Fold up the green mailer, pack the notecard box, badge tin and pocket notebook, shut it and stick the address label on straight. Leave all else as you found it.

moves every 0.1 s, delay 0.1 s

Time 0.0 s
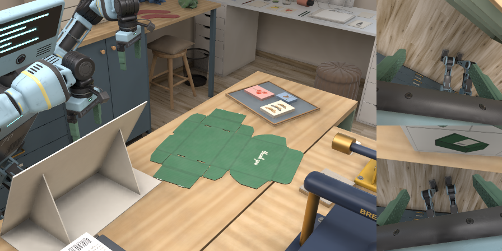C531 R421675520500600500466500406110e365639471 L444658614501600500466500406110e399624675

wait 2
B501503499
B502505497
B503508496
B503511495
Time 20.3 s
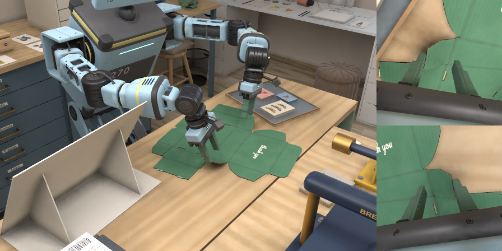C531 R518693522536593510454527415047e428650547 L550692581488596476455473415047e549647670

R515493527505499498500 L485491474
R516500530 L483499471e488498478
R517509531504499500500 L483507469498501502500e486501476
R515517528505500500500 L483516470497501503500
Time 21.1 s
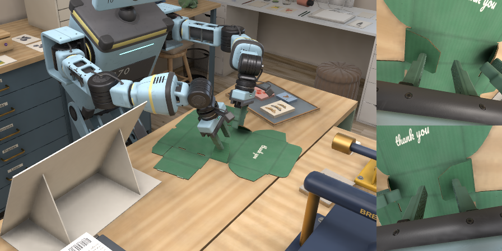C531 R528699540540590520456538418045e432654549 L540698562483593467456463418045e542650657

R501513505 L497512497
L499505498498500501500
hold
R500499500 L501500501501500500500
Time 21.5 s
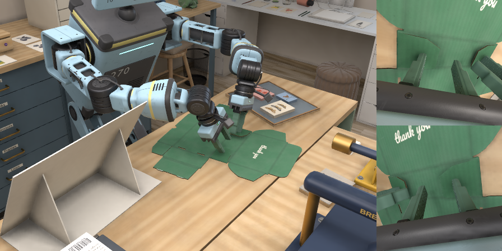C531 R528701541541589522457540419045e431656549 L539700562481592464456460420045e542653658

R498490496495500503500 L503490504505500498500
R495479490490500505500 L506479509510500495500
R490475482487500507500 L510475518513500493500
R484480478487500507500 L509480526513500492500e499475500
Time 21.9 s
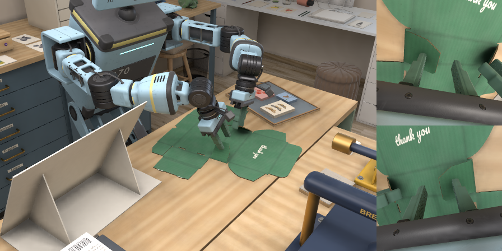C531 R526694537535593511455527415045e432650549 L542693566487596476454473415045e540647655

R475488489492500505500 L493488530509500495500
R465496505497500502500 L473495532
R458501510500500502500 L464501536501500499500
R455503507501499505500 L465503541502500499500
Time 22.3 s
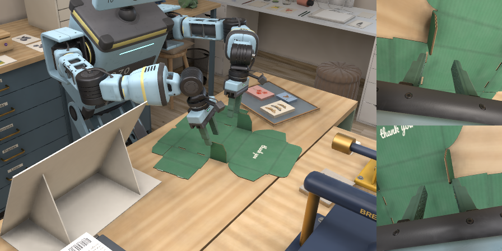C531 R512691536531595503453518413045e419647542 L534690580492598484453482414045e546642665

R454505504502499508500e467496487 L467506544503500499500e514496529
R454506503502499509500 L469507545503500499500e512495528
R453506502502499510500 L469507546504500499500e510497525
R453507501502498510500 L469508545504500499500e508497522
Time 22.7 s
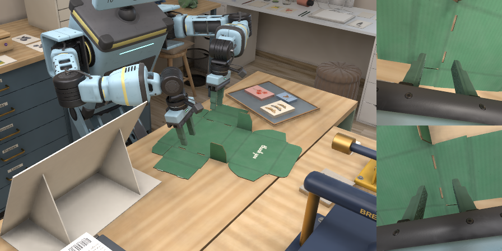C531 R493693537519598506453514413045e405646537 L520692599495599488453487413045e551640677

R454508501502498510500 L475519535
R457508501502499509500 L484530522502500500500
R468519501502499507500 L492531511
R481530500 L497520503
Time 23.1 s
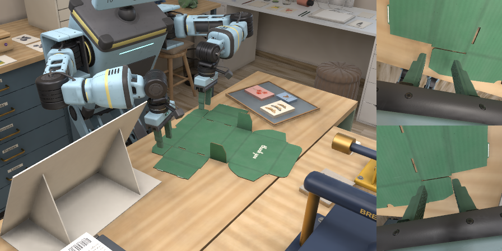C531 R475698538507599508453510412045e394647535 L512703610496600491453490412045e553644681

R492529500501500502500 L499509500
R498519500 L500503500
R501509501
hold
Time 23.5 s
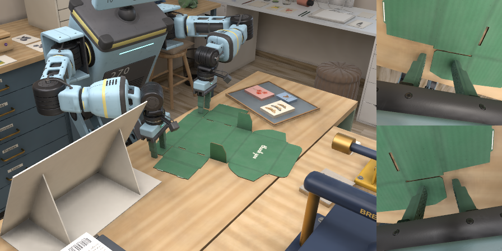C531 R473705538505600508453510412045e393651534 L512704610496600491453490412045e553645681

hold
R500502505 L496502497
R500501510 L494501494
R502500512501501500500 L492500491499501501500
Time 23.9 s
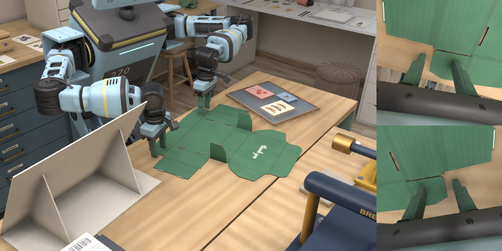C531 R473706539505600508453509412045e393651534 L512704609496600492453491412046e553645679

R503501510 L493501491
R503501506
R502500504 L498500497
R502497503502499499500 L498497497498500501500
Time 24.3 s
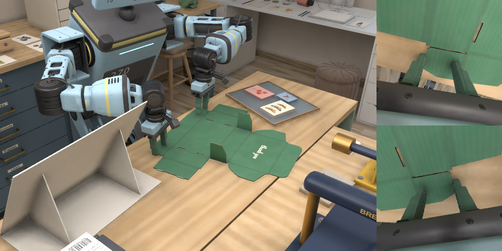C531 R473706541504600508452509413046e394651535 L510704607496600492452491413047e552645677

R502492504503499498500 L498493497497500502500
R503487504506500496500 L498487496494500503500
R504483506508500495500 L497483494491500505500
R505482508510500494500 L495481491489500506500
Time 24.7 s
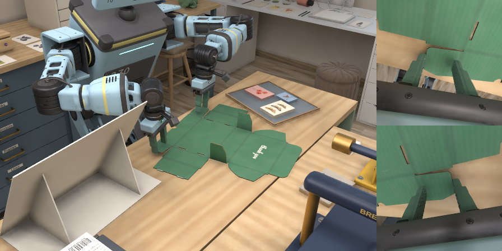C531 R474700542509598515452517414047e392650534 L510699607492598484453482413047e553644681

R507481512511499494500 L494481489489501506500
R509484516510499495500 L491483484490501505500e500496502
R512487521507499496500 L488486479493500504500
R514493525e510496501 L485491474495500503500
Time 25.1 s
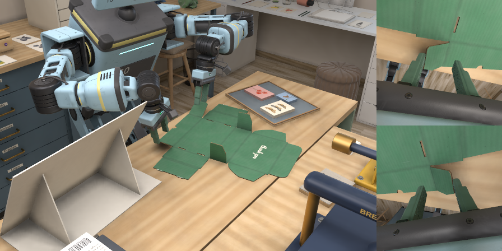C531 R477691547514596524454528416046e392649534 L507690602487596475454472416047e553642682

R516500528504499499500 L484499471
R516508529504500499500 L483508469497501502500
R516516529505500499500 L483517469497501503500
R514525525506499498500 L485526473496500503500
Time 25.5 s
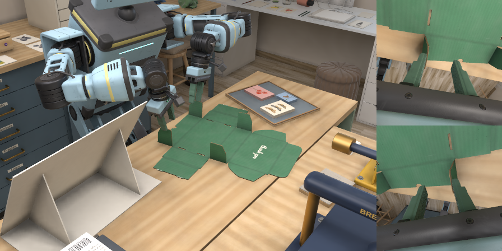C531 R483690559515595527455531416044e398647535 L501688590485595472454468417044e549641672

R510532519506500498500 L489534480496500503500
R509524513506500496500 L492525484493500504500e500517497
R505518510506500496500 L495518492493500503500e501512501
R502512505 L497512497496500502500
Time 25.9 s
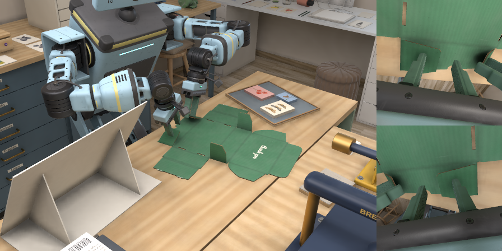C531 R486700564519592534456539419045e399655535 L498699585482592466456461419045e549648669

L499505498
hold
R501499499 L500500499500500500500
R498490495495500503500 L503490503504500497500
R495479490490500505500 L506479509509500495500
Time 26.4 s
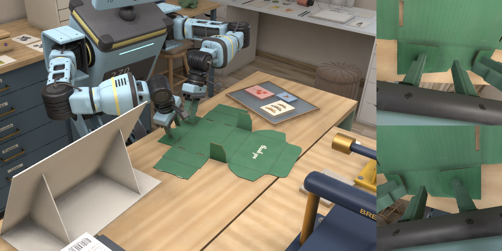C531 R486701564519592534456539419045e399654535 L498700585481592466456461419045e548648668

R490476482487500507500 L510475518513500493500
R490481475487500507500 L509480526513500493500
R508489471492500505500e514485504 L491489530509500495500e500481503
R529497474496500502500e530491508 L473497530
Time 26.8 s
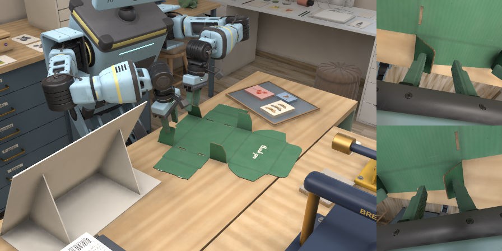C531 R483692555510598517453520414045e403646536 L501690593490598482453479414045e547638668

R539503484495500500500 L475503526506500500500
R540507495491500499500 L488506520511501502500
R538512506487501498500 L499509516516501502500
R535516513484501497500 L505509512517501502500
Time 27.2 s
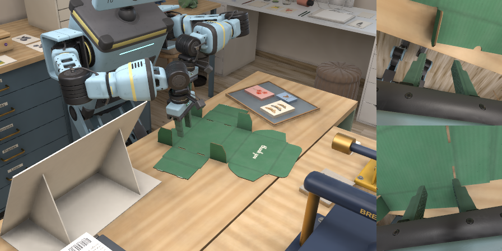C531 R498693550510599508453512413045e418644542 L492692604490599494452490413045e546638666

R529521515486501497500 L504505507511501502500
R523524512489500497500 L502502503504500501500
R513517507493500498500
hold
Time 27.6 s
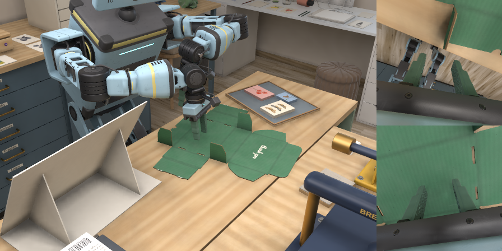C531 R510702555513599489452497412045e427646546 L494694606488599507452501412045e545639665

hold
hold
R500500500500500500540 L499503499500500500460
R500501500500500500540 L499507499500500500460
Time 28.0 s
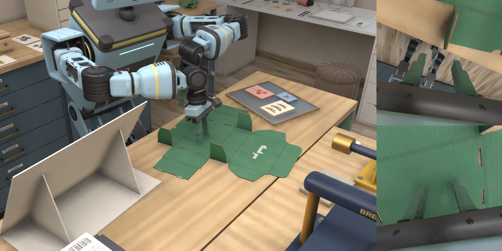C531 R510703556514598488452496412047e427646546 L494694606488599507452500412045e545639664

R501507499501500500536 L499508499500500500460
R501514499 L499508499
R502517500 L499508499
R502518500 L501507498499500500500
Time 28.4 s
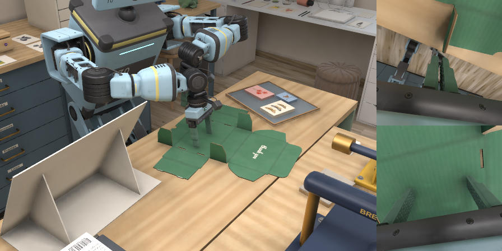C531 R510705555514598489452497412090e427648546 L493697606488599507452501412000e545641664

R502519499 L507505495
L514503492
R501518499498501503500 L515500492
L512497494
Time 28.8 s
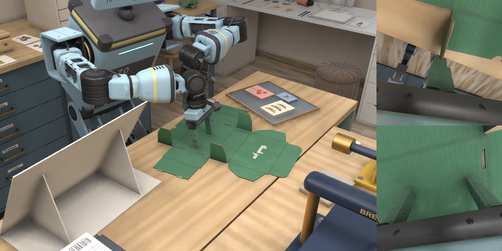C531 R510705555516598491452499412089e427648546 L496699604488599506452500412000e546642664

L511493494500500500500
L512490493
L515487491
L518487489
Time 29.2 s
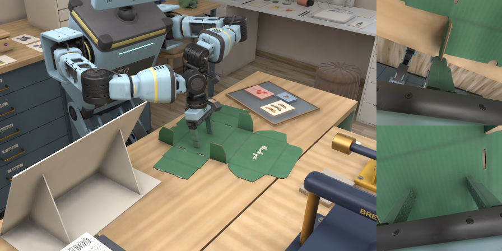C531 R511705555516598491451500413090e427648546 L499694602487599507452500413000e546641664

L521488487
L524491486
L526496485e498494498
L527501484
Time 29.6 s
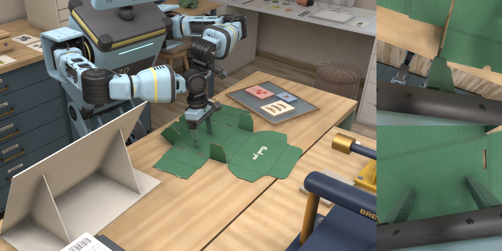C531 R511705555516598491451500413090e427648546 L505689598487599507452500412000e545638664

L525507485
L521508488
L510494493
L504478497500500499500
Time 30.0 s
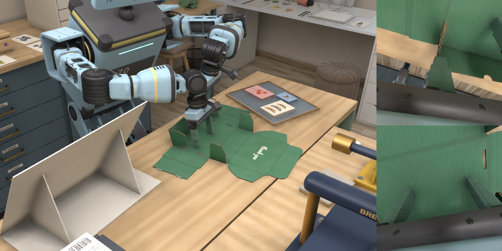C531 R511705555516598491451500413090e427648546 L514689594488599507452500412000e544638663

L516477490497500496500
L532489482495500492500
L542498476495500491500e495494495
L545500474495500491500e493494491
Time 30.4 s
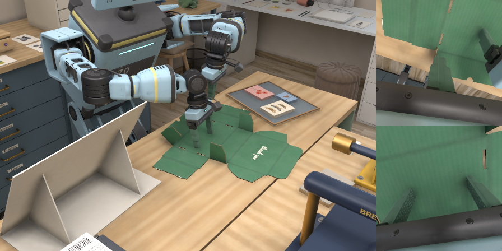C531 R511705555516598491451500413090e427648546 L522681589496600502452500412000e542634661

L546500475495500490500
L546502475495500490500
L545504475495500492500
L544510476496501493500
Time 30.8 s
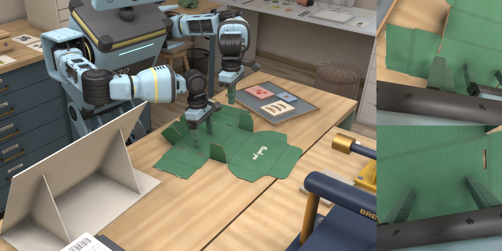C531 R511705555516598491451500413090e427649546 L541681579509599495452500412000e539635657

L541518477
L537527480499500498500e485514477
L525538486e490519485
L513542492e497522493
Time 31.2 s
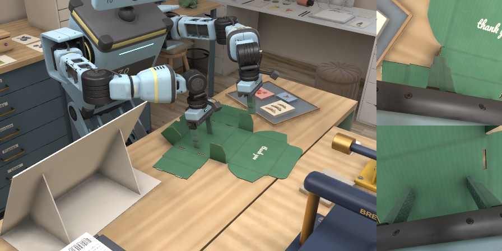C531 R511705555516598491451500413090e427648546 L558691570514599492452500412000e534641649

L504532497
hold
hold
hold
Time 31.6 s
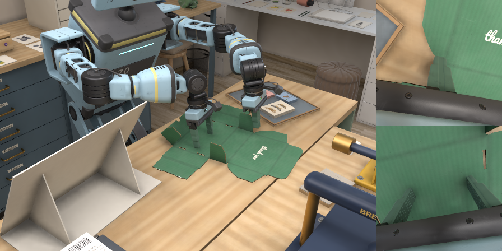C531 R511705555516598491451500413090e427648546 L559699569514599492452500412000e534645648

L502502499
hold
L502503499
L503503498
L503503498
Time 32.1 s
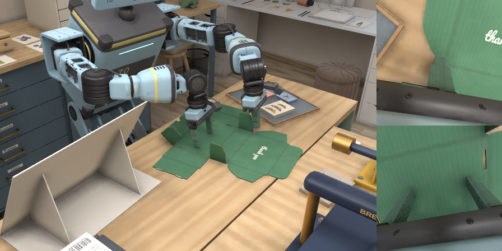C531 R511705555516598491451500413090e427648546 L559699569514599492452500412000e534645648

hold
hold
L499502498499502498500
L496503497498503496500
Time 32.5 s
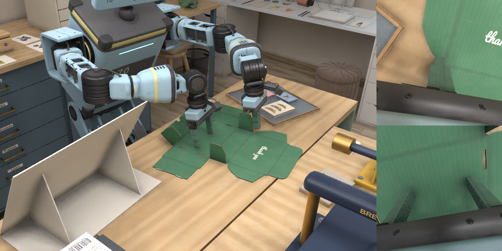C531 R511705555516598491451500413090e427648546 L558700569516598491450500413000e535645649

L495502499498502496500
L493500502499501498500
L491497504499500498500
L488494505498500497500
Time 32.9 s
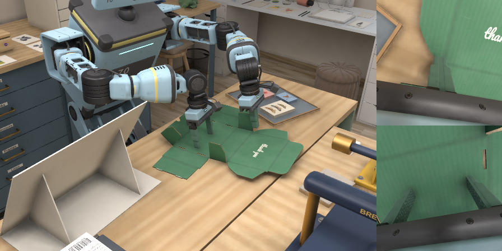C531 R511705555515598491451500413090e427648546 L557697569521597488450500414000e538643652

L486491506497501496500
L483489507497501495500
L480488508497500494500e507483514
L477491510497500494500
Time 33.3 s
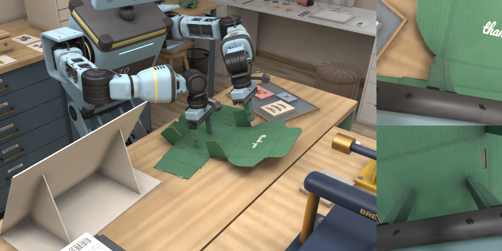C531 R511705556515598491453500412089e427648546 L551690573532593481450500414000e541638659

L475496512497501494500
L475502513497501495500
L478507511498500496500
L482511509498500497500
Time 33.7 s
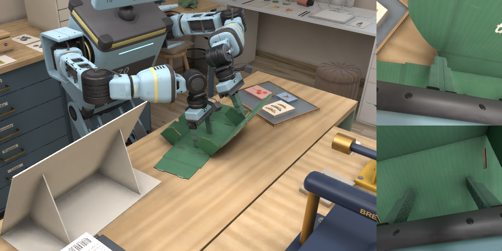C531 R511705556515598491453500412089e427648546 L542687577541588475449500414000e543633663

L488514506499500498500
L493516503500500499500
L497515501
hold
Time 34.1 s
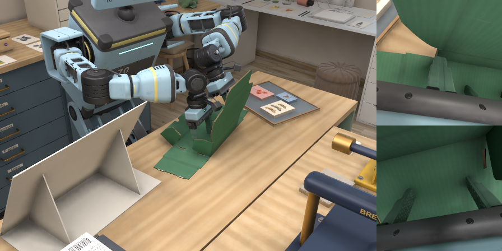C531 R511705556516598491453500412089e427648546 L538688579545585473449500414000e543632664

hold
hold
R500495498498501503460
R499474498497501501460
